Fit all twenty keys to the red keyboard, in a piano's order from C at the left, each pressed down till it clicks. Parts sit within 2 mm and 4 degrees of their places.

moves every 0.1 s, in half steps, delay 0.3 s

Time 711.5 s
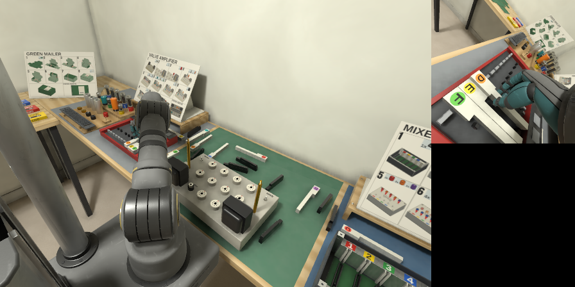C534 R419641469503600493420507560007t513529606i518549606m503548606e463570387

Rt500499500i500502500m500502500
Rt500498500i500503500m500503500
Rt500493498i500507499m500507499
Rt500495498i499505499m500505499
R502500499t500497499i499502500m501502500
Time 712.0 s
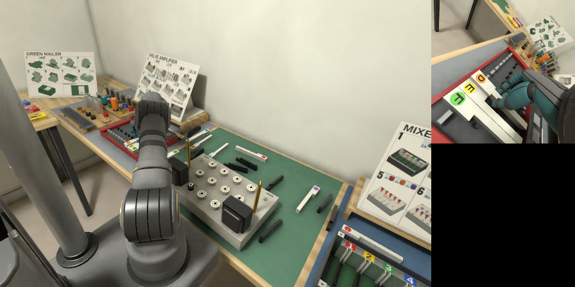C534 R419641469503600493420507560012t513527606i518551606m503551606e463570387

Rt500500499
Rt500501500i500499500
hold
hold
hold
R502490499
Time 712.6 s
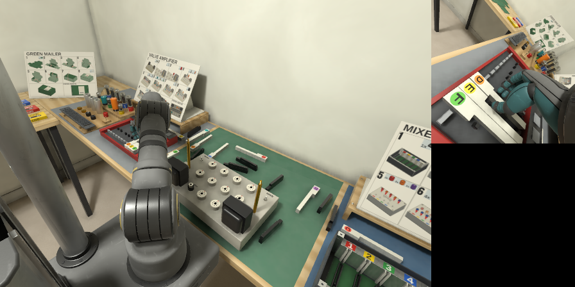C534 R419641469503600493420507560021t513522604i517556606m504556606e463570387

R503478498500502497500
R509472496
R519476492501506494500
R525488490500506493500
R526500491500506493500
R518510494
R512518496500502497500
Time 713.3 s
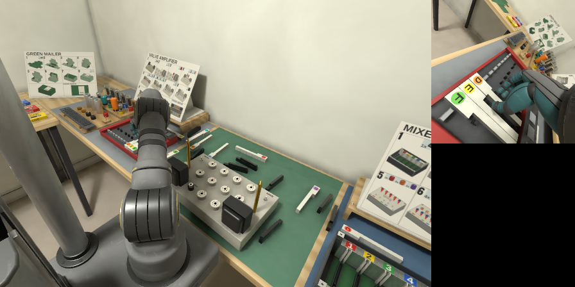C534 R420637469505600493421508561020t513523605i518556606m504555606e463568386

R506520498
R503520498
R502514499
hold
R503512498m499502500
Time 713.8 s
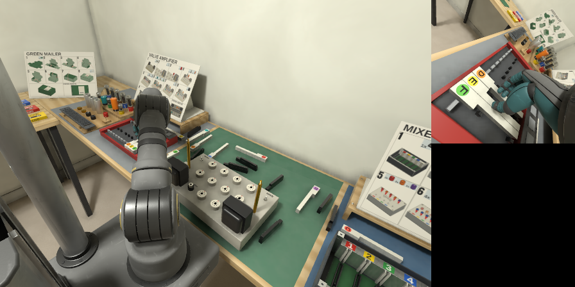C534 R423639468508599493423510563020t513523605i518556606m504555606e463565385

hold
Ri500502501
hold
Ri500503501
R503506498i500504501m500502501
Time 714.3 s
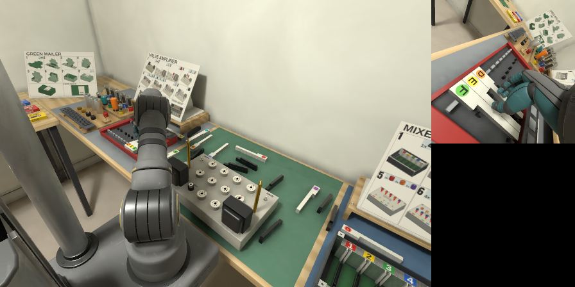C534 R423640468507600494423509563020t513523605i518554605m503555605e464566386

R503498498500500500500
R502484499
R502470499i501504501m501502500
R513442493500502500500m501501500
R530412483500506500500i500499500m500499500
R563408465500514500500
R598428444501522502500
R632456423501530502500e554390414
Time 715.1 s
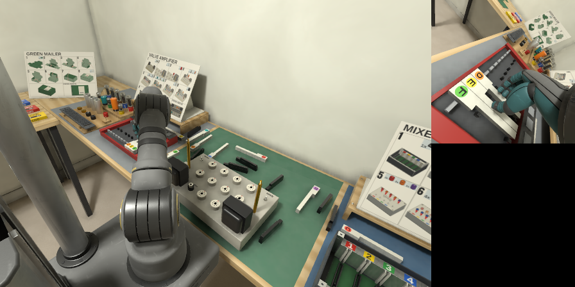C534 R423637468507600494423509563023t513523605i518558606m504558605e464564385

R657480407501534502500e559398404
R670492398501538502500
R678498395500540500500
R679500393500540500500
R679500393500540500500
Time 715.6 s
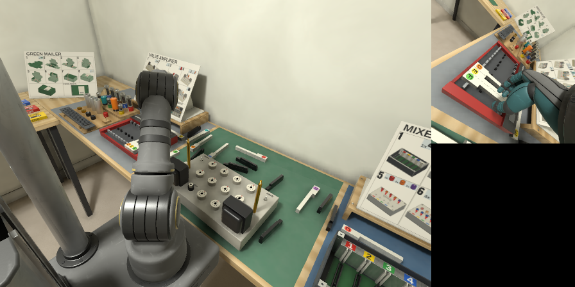C534 R437625459506600494431508572021t513523605i518557606m503556606e472545372

R679500393501540502500
R681500392501540502500
R681500392501540502500
R679500393500540500500
R679500393500540500500
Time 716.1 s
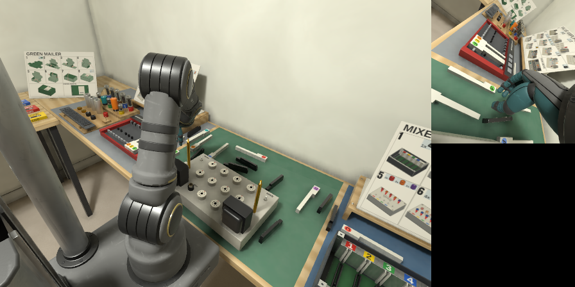C534 R471624440503600494451507587021t513523605i518557606m503556606e482533353

R678500395500540500500
R678502395500540500500
R678500395502540499500
R678500395502540499500
R679500393502540499500
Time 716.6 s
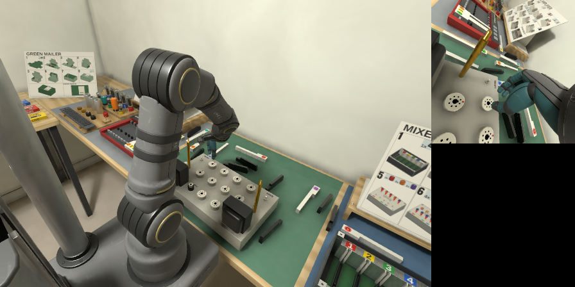C534 R505624420501600495476505597021t513523605i518557606m503556606e484529341

R678500395502540499500
R678500395502540499500
R678500395502540499500
R679500393502540499500e574532511
R679500393502540499500
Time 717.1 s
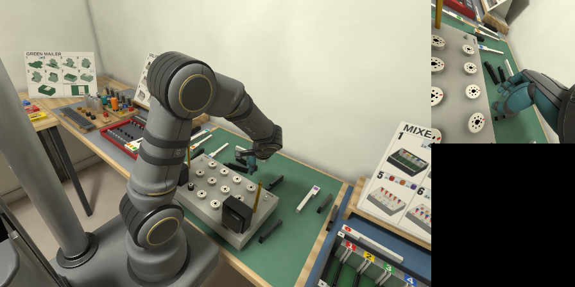C534 R542624398500600496505504600021t513523605i518557606m503556606e491530338

R678500395502540499500
R678500395502540499500
R677500393502542499500
R676500396502542499500
R676500396502542496500
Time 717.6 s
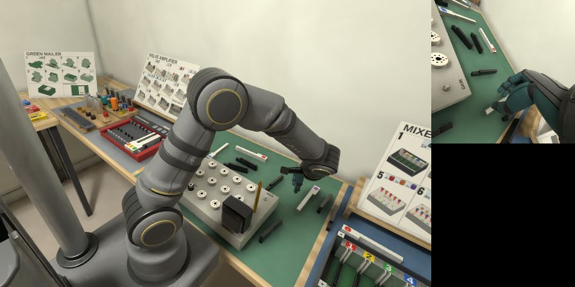C534 R576624378499600498531502595021t513523605i518557606m503556606e506536340

R670504400502538496500
R658508409502536496500
R630530424500530497500
R594564445500522497500
R557584469500514497500
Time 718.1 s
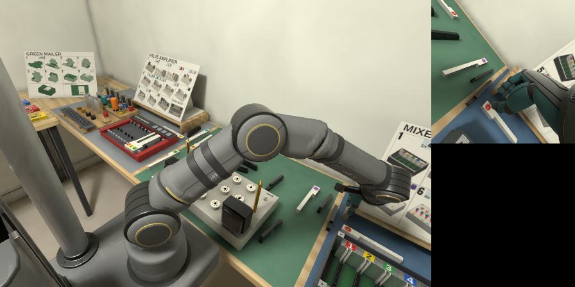C534 R606624360498600499553502585021t513523605i518557606m503556606e524552337

R529584486
R512562496
R504536499
hold
hold
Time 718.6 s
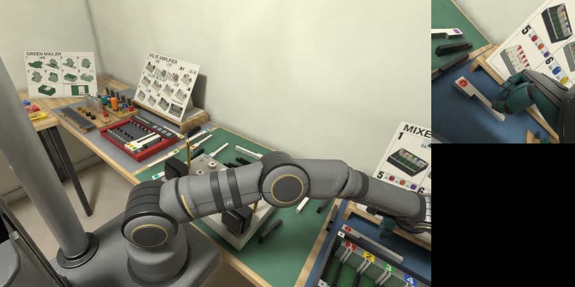C534 R628635347499600500566501575021t513523605i518557606m503556606e536572332

hold
hold
hold
hold
hold
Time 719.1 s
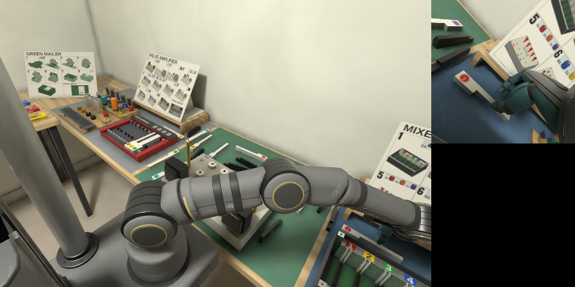C534 R628639347500600500567500575021t513523605i518557606m503556606e537575331

R500500503
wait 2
R498516504
R498530504
R499544506500498500500
R501546504
R500540503
R498530501
hold
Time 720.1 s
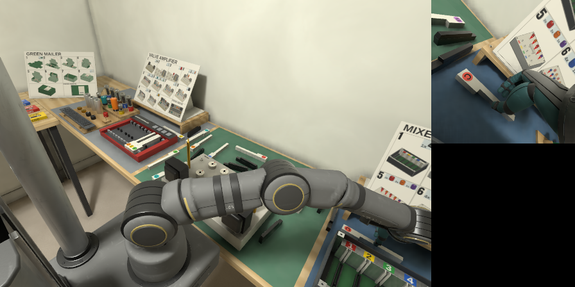C534 R628643347500600500567500575021t513523605i518557606m503556606e537576331

R500508500
hold
hold
hold
Rt501507500i500494500m500495500
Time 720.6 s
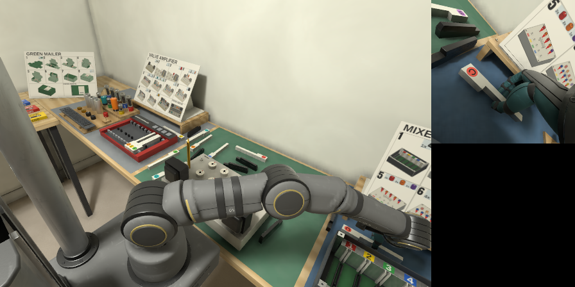C534 R628648348500600500566500575021t513523605i518557606m503556606e538579331

Rt501512500i500493500m500492500
Rt501511499i500492499
Ri500491498
Rt501510497i500490497m501494498
Rt501515496m501492497
Rt501519494i499489497m501490496
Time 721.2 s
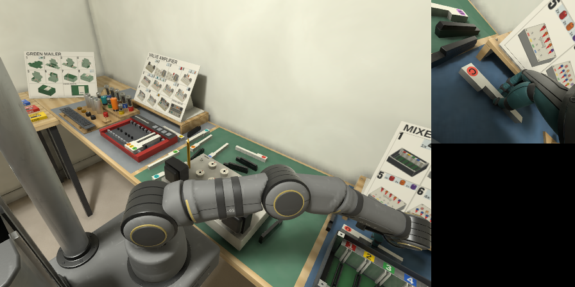C534 R628649348500600500566500575009t513530605i518551606m503551606e538579331

Rt501521493m500489495
Rt500522493m500488494
Rt499522492
hold
hold
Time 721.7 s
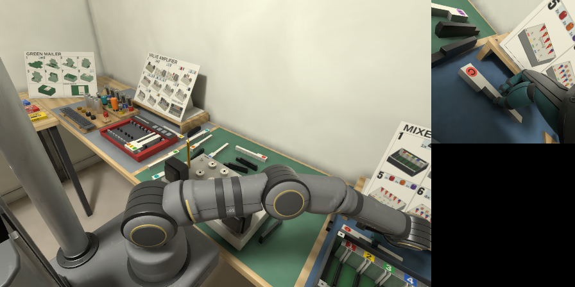C534 R628648348500600500566500575007t513530606i519549606m504549606e538579331

R498486501
R498466504
R488420511
R473378524e467408529
R442360549
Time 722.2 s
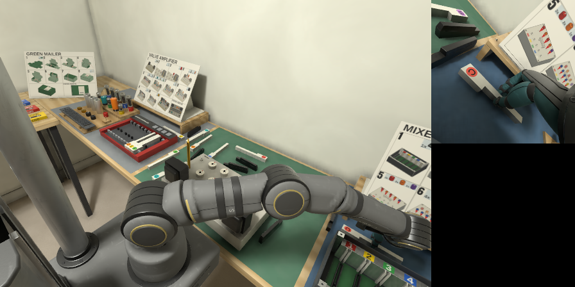C534 R628648348500600500566500575007t513530606i518550607m503549606e538579331

R410368577
R379404602
R356444618
R343476628
R338492631
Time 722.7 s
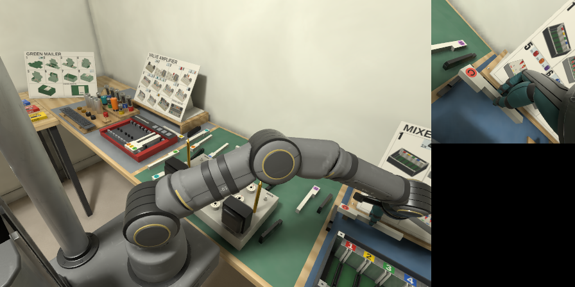C534 R620627355501600500566500575007t513530606i518550607m503549606e531561337

R335498631500498503500
R334500626500494503500
R332500623500484503500
R333500620500472500500
R331500618500460500500
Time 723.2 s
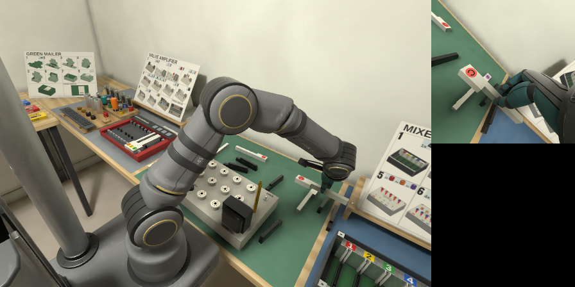C534 R590622380501600500566500575007t513530606i518550607m503549606e509540344

R332500616500450500500
R331500611500442503500
R329500608500438503500
R325500603500436503500
R324500602501438502500
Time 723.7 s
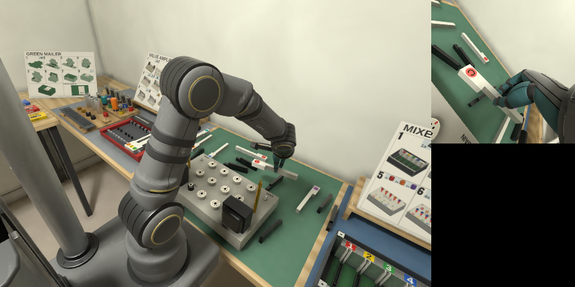C534 R561622400501600500552500585007t513530606i518550607m503549606e494532343

R322498598500438500500
R320498595500438500500
R317500592500436500500
R317500587501436502500e479508540
R315500586501436502500
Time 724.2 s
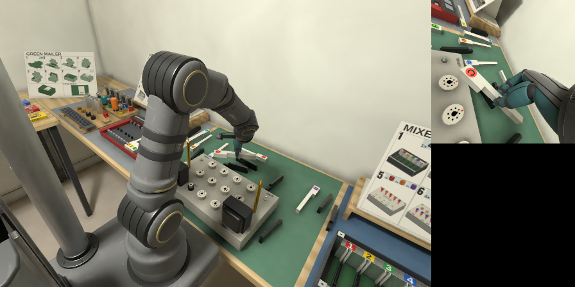C534 R528622421500600500514500599007t513530606i518550607m503549606e487531344

R313498582500438503500
R312498581501438502500
R311498576501438502500
R310500575500438500500
R310498572500438500500
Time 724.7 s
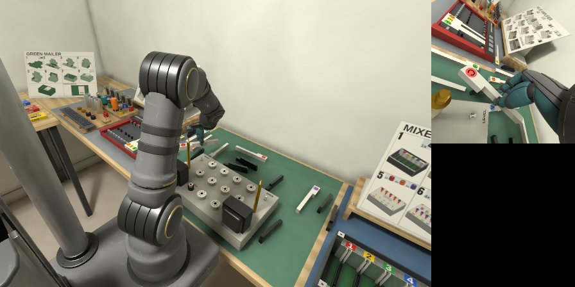C534 R490622439501600499468501595007t513530606i518550607m503549606e483532351

R317498567500440500500
R331502562501446502500
R365516548501456502500
R402532536501468502500
R444546521
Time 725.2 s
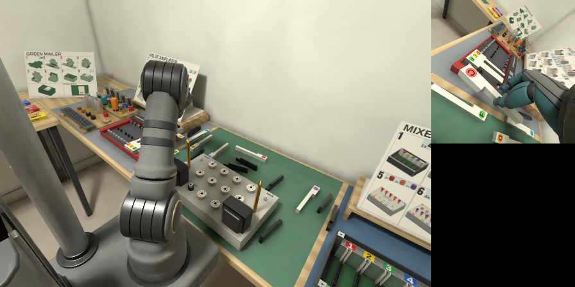C534 R453622454501600499433501574007t513530606i518550607m503549606e478539365

R473550510
R490538503
hold
R502508499
hold
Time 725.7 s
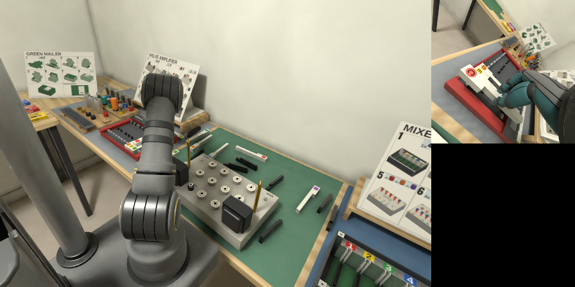C534 R437629459501600499421501561007t513530606i518550607m503549606e474549375

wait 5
R503498498
hold
hold
hold
hold
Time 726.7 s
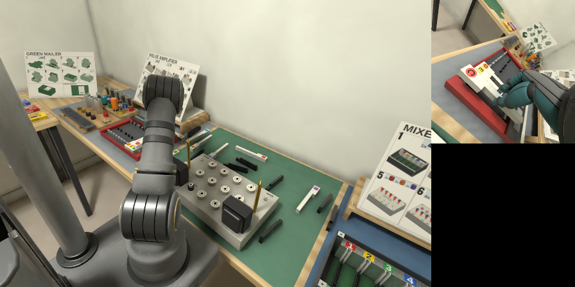C534 R437631459501600500421501562007t513530606i518550607m503549606e474550376

B500503500
B500511500
B500524500
B500538500
B500550499
B499559499
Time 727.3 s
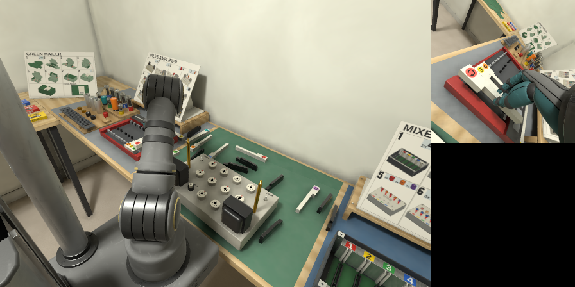C534 R436630460500600500421500562007t513530606i518550607m503549606e473550377

B499565499
B499568500
B500569500
B500567499
B500562499
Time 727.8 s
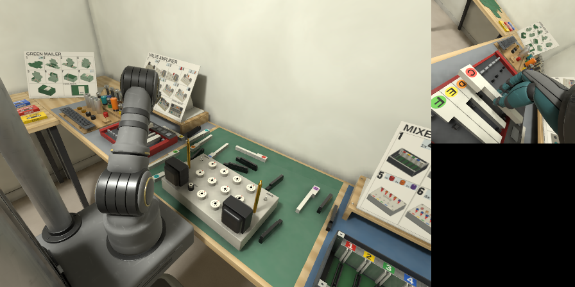C534 R420631474500600500421500562007t513530606i518550607m503549606e454550393

B500554499
B500543500
B500531500
B500518500
hold
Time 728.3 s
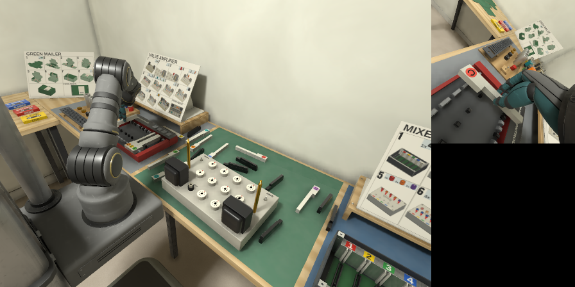C534 R394631495501600500421501562007t513530606i518550607m503549606e429550414

hold
hold
hold
R500500500500498500500
hold
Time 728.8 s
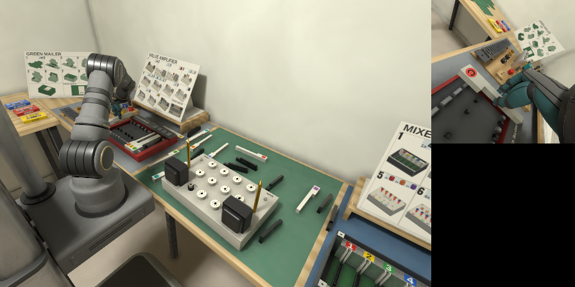C534 R386631503501600500421501562007t513530606i518550607m503549606e422550419

hold
hold
R498506501498500501500
R498514504497500502500
R496520505
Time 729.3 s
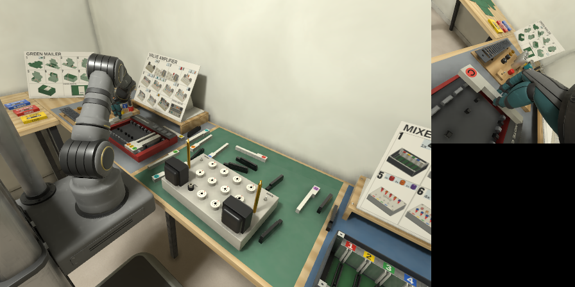C534 R386631502501600500421500561007t513530606i518550607m503549606e422550419

R499524506497500502500
R498526504497500502500
R500526503
R501526502
R502524499
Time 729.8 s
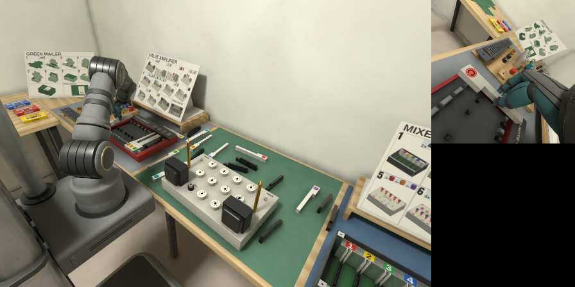C534 R385634503500600498421501561007t513530606i518550607m503549606e422552421

R502520499
R502518499
hold
R502508499
hold
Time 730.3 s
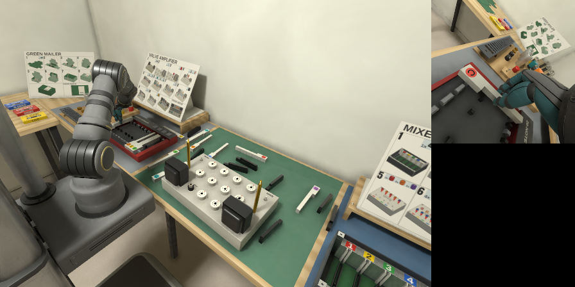C534 R385639503499600497421501561007t513530606i518550607m503549606e423555423

hold
hold
hold
hold
Rt498503499i499494499m500499500
Rt500499500i500499500m500499500
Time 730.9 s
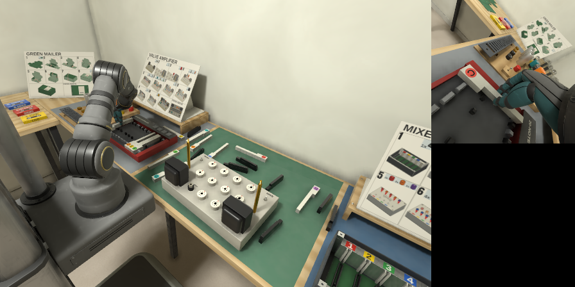C534 R385640503499600497421501561007t513530606i518550607m503549606e423556424

Ri500501500m500501500
Rt500500499i500502500m500502500
Rt500499499i500503499m500502499
Rt500498499i500503499m500503499
Rt500493499i500506499m500507499
Rm500506500
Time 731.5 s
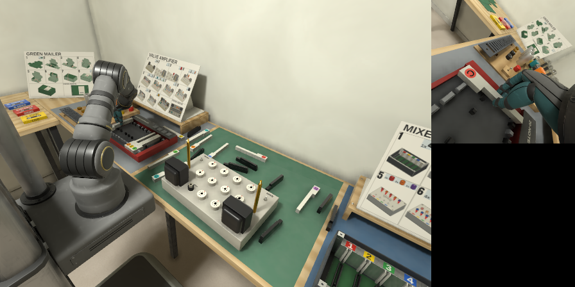C534 R385640503499600497421501561011t513527606i518551607m503550606e423556424

Rt500497500i500502500m500502500
hold
Rt500501500
hold
hold
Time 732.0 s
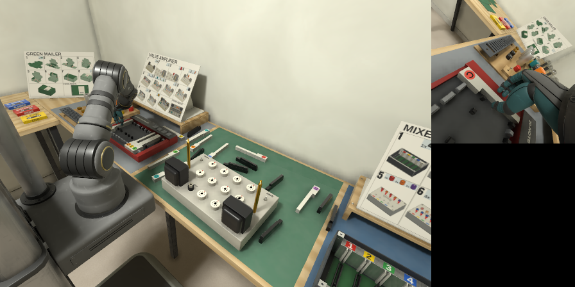C534 R385640503499600497421501561023t513522605i518557606m503557605e423556424

hold
R502492499
R500480497499502498500
R502472489497502492500
R504476478495504486500
R505486472494504485500
R505500472495504486500
R502512479
